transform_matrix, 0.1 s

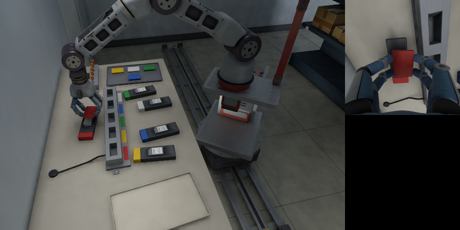R 768 -500 74, -1 0 -100, -45 89 1, 41, tips 19 -27 146, 18 30 146, -18 30 146, -18 -27 146. Base. Camera 1335 142 744, -68 -31 -66, -42 91 0
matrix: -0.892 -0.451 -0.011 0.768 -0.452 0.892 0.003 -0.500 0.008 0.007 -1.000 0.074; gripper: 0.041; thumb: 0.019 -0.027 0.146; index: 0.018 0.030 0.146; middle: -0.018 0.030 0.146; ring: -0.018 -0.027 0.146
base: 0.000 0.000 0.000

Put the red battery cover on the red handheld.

matrix: -0.875 -0.484 -0.007 0.788 -0.484 0.875 0.001 -0.503 0.005 0.004 -1.000 0.058; gripper: 0.026; thumb: 0.019 -0.007 0.140; index: 0.018 0.002 0.137; middle: -0.018 0.003 0.137; ring: -0.018 -0.002 0.137
